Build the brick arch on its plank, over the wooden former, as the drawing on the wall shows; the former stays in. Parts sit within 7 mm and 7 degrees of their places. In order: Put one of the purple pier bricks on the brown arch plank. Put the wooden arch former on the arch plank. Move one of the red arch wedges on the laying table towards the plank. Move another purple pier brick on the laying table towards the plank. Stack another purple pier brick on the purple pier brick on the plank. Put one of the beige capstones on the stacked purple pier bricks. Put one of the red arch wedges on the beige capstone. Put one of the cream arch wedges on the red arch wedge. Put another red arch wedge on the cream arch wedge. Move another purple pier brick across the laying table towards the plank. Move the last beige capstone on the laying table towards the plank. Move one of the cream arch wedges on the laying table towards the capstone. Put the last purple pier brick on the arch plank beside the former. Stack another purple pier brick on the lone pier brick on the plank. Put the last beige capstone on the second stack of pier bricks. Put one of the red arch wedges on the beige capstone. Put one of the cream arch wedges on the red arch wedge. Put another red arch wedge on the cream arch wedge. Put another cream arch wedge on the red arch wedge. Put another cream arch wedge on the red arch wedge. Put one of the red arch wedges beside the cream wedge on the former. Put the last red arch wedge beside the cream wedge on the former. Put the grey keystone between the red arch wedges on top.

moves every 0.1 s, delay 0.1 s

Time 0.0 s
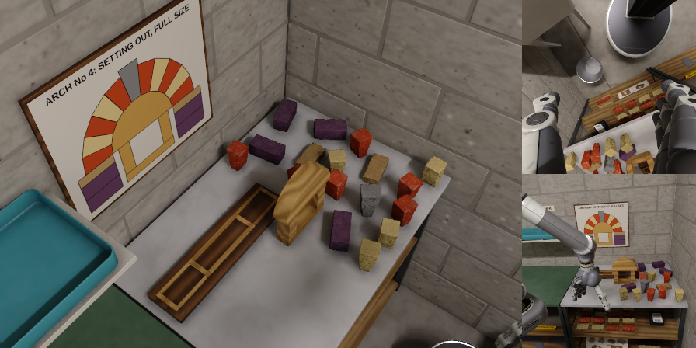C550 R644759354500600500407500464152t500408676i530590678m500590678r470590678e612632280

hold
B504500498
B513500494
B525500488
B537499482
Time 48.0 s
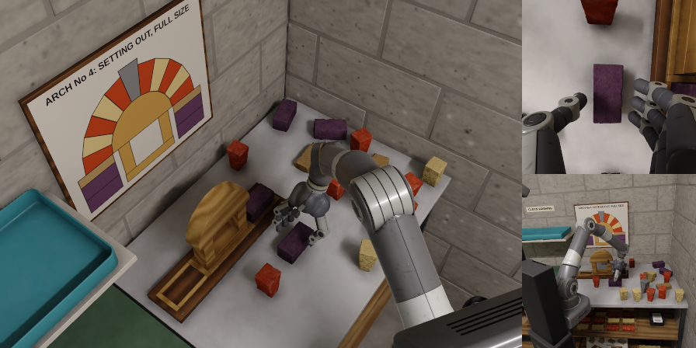C550 R525820462477596484422492562070t500452676i530546678m500546678r470545678e554693395

hold
R499509499
R499519498
R498524498
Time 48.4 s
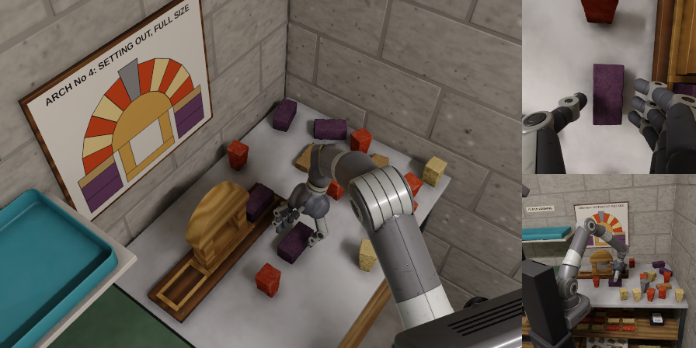C550 R525824461477596484422492562070t500452676i530546678m500546678r470545678e553694397

R498522498t500504500i500496500m500496500r500496500
R499517498t500512500i500488500m500488500r500488500
R500512499t500512500i500488500m500488500r500488500
R500506500t500503500i500499500m500499500r500499500
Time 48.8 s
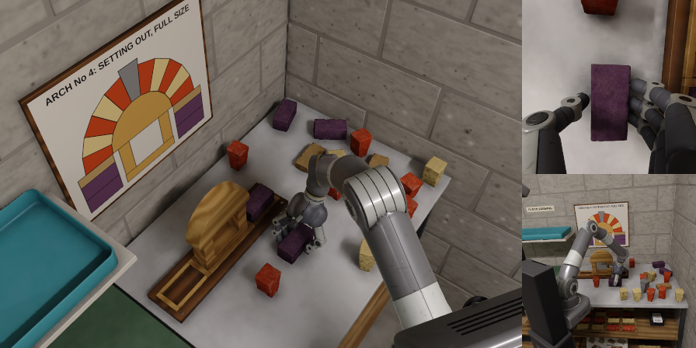C550 R524832461477596484422492562053t500461676i530537678m500537678r470537678e552698400

Rt500505499i500498499m500498499r500498499e496501498
Rt500514497i500494499m500494499r500493499
Rt500522494i500488497m500489498r500488497
R500499500i500489498
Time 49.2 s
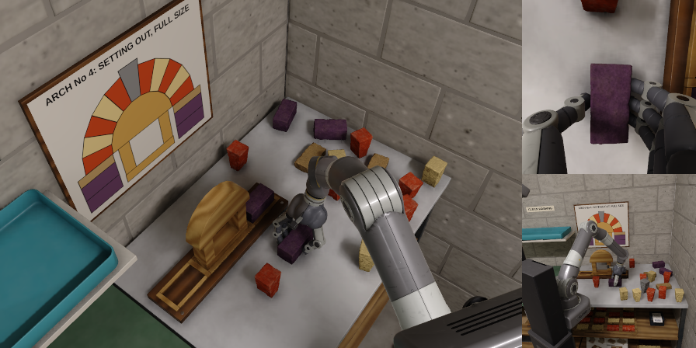C550 R524832461477596484422492562051t500462675i530537678m500537678r470537678e551699400

R500492500t500522494i500487498m500488498r500487498
R499482501
R496471507
R493465516r500487497
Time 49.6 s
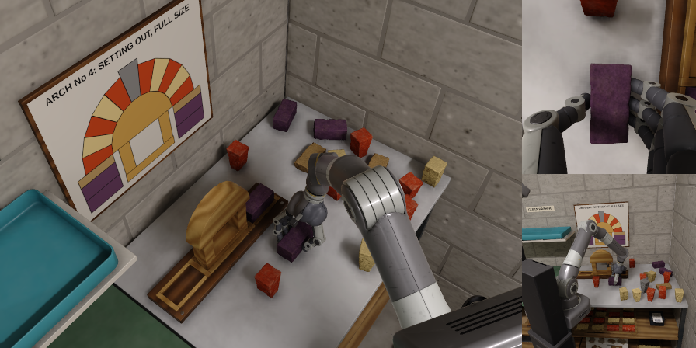C550 R523826462477596484422492562050t500462675i530536678m500536678r470536678e552696398

R487466528
R483469536
R480473539
R477476540
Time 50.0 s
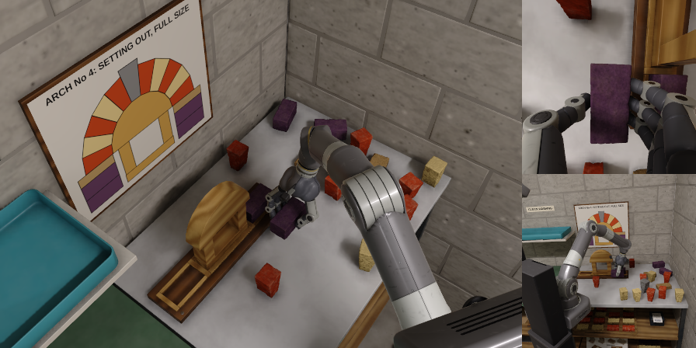C550 R515811478478596484422492562050t500462675i530536678m500536678r470536678e551700402

R474479538
R471481536
R468485530
R467490523501500500500
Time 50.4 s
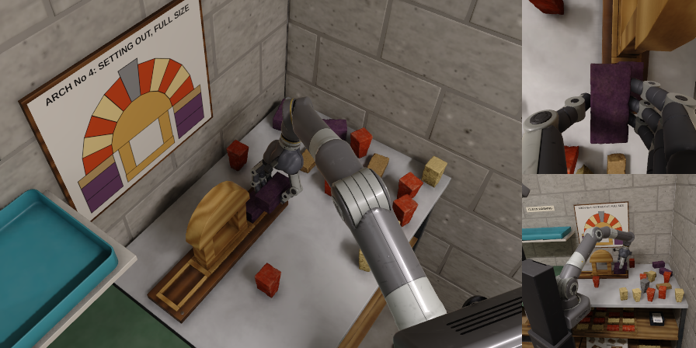C550 R504805492478596484422493562050t500462675i530536678m500536678r470536678e548715411

R473500513
R483507504
R493506500
hold
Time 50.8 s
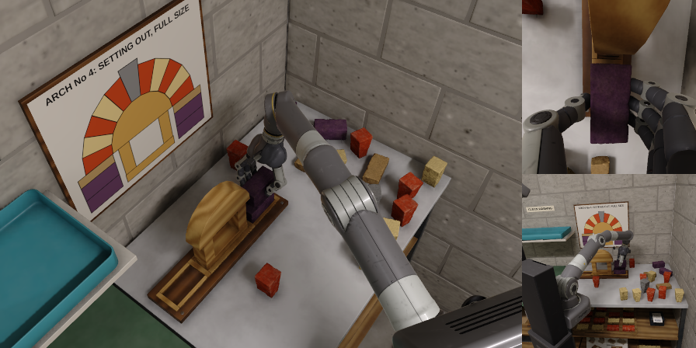C550 R495808495479596484422493562050t500462675i530536678m500536678r470536678e545725415

hold
hold
R499503499
R498508498
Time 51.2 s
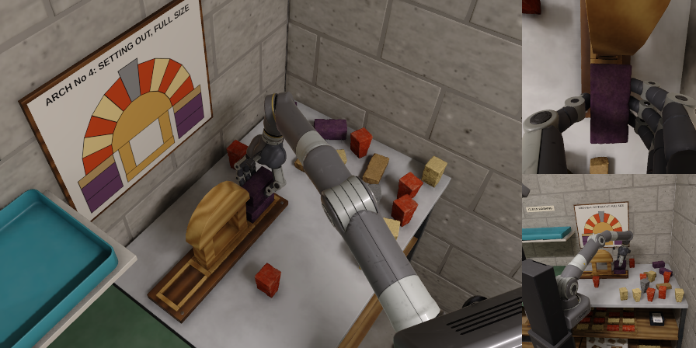C550 R495808495478596484422492562050t500462675i530536678m500536678r470536678e545724415

R498509498
R499507498
R500505498e495502499
R500504499t500517496i500491498m500491498r500491498
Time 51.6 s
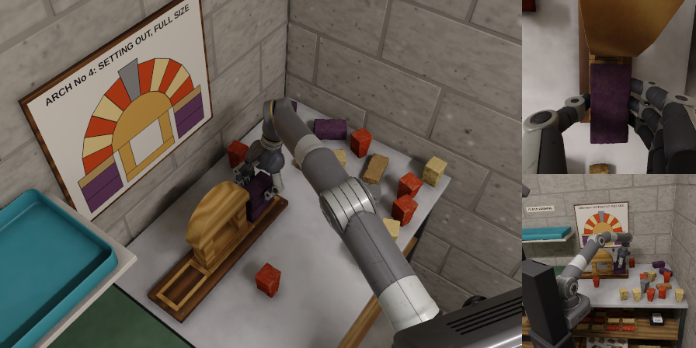C550 R494813494478596484422492562050t500462675i530536678m500536678r470536678e543726414

R499502499t500506499i500497500m500497500r500497500
Rt500499500i500501500m500501500r500501500
R500499499t500498500i500502500m500502500r500502500
Rt500497500i500503500m500503500r500503500
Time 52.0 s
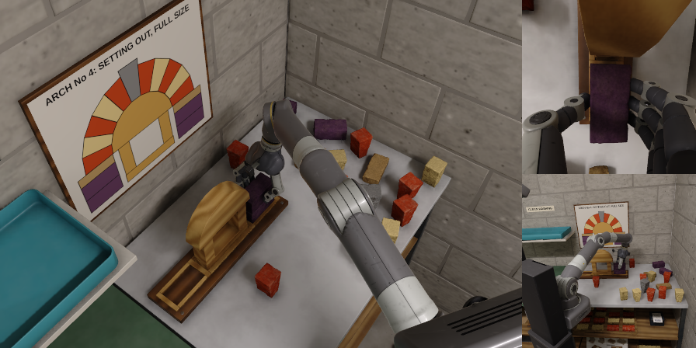C550 R494814494478596484422492562054t500460676i530537678m500537678r470537678e543726414

Rt500497500i500504500m500504500r500504500
Rt500492500i500508500m500507500r500508500
Rt500494500
hold
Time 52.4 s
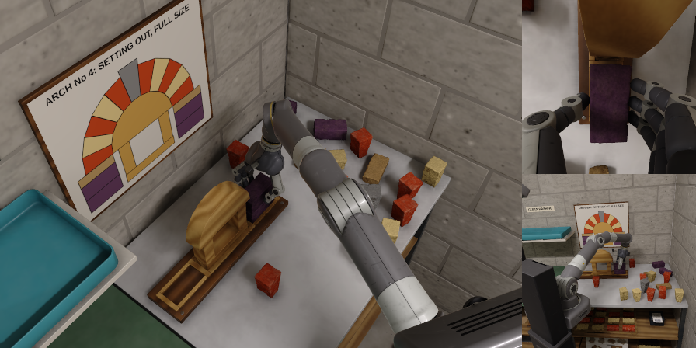C550 R494813494478596484422492562066t500454676i530544678m500543678r470544678e543726414

Rm500502500
R501495501
R503487503
R506477506
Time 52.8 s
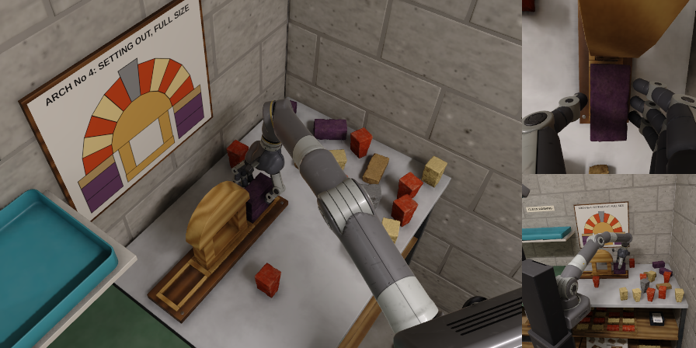C550 R495810495478596484422492562069t500453676i530546678m500545678r470546678e543725414

R509470508
R521471511501498499500
R536477514503497499500
R545486516503497499500
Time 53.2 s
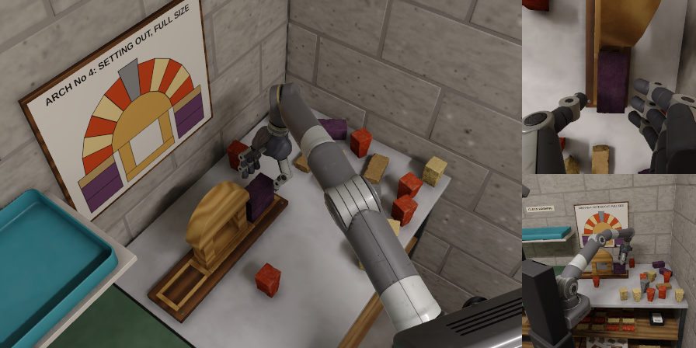C550 R504799499479597486420491560069t500453676i530546678m500545678r470546678e549721415

R549494515503498498500
R550501515503498498500
R550503514503497498500
R551505515503497498500
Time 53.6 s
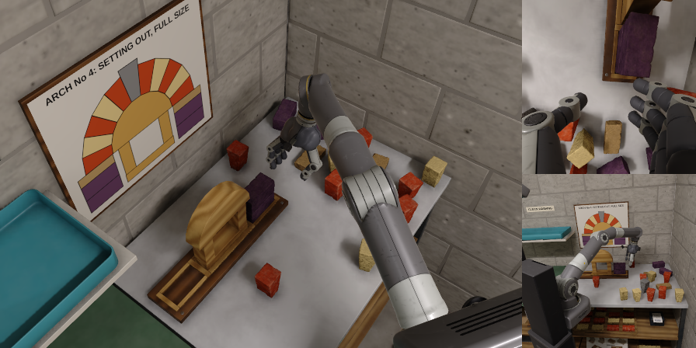C550 R526798506482598490418491556069t500453676i530546678m500545678r470546678e557716417

R550506515503498498500
R550508514503498498500e516499505
R550508514503498498500e515501506
R550509514503497498500
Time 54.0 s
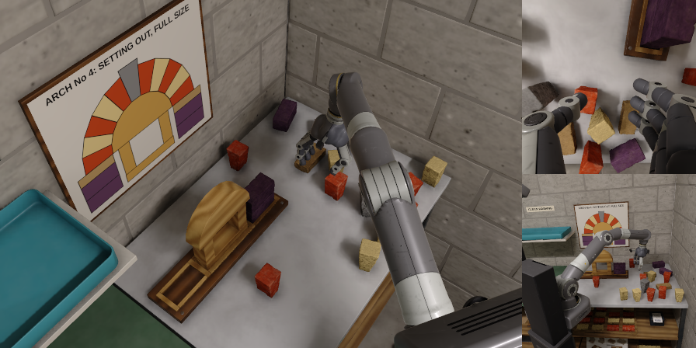C550 R551802513485599494415490552069t500453676i530546678m500545678r470546678e565716420

R550510515503497498500
R549511515503498498500
R548512516503498497500
R547515516503498497500
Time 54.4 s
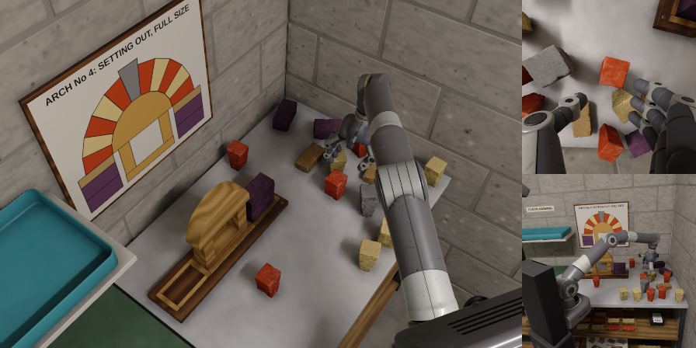C550 R571806519488599497413491549069t500453676i530546678m500545678r470546678e575720424

R546519517504498497500
R540524518504498497500
R532527518503498498500
R522527516502498498500
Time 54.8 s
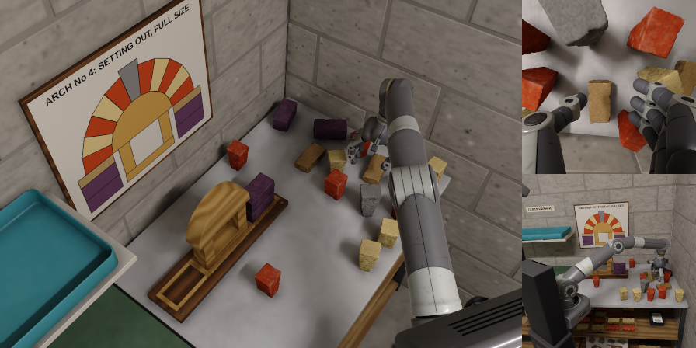C550 R589816527491600501411492546069t500453676i530546678m500545678r470546678e584731429

R514524513502499498500
R506515507
R502506503501500499500
hold
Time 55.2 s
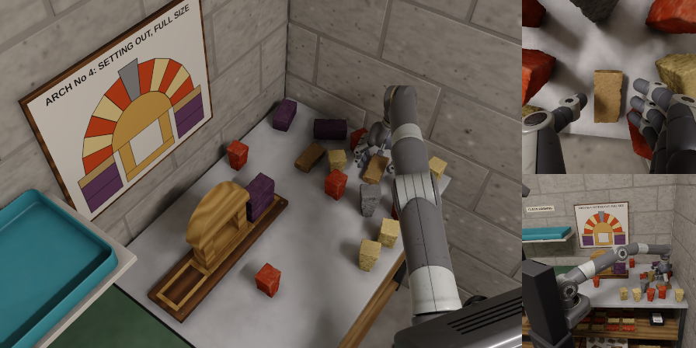C550 R593824531493600503411493545069t500453676i530546678m500545678r470546678e587739432

hold
hold
hold
R499508500
R499517500
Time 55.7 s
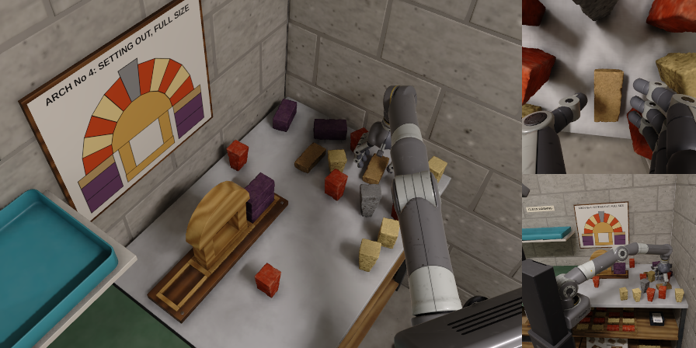C550 R593824531494600503411493545069t500453676i530546678m500545678r470546678e587739432

R499521500
R500519500t500504500i500496500m500496500r500496500
R500515499500501500500t500512500i500488500m500488500r500488500
R500511500t500512500i500488500m500488500r500488500
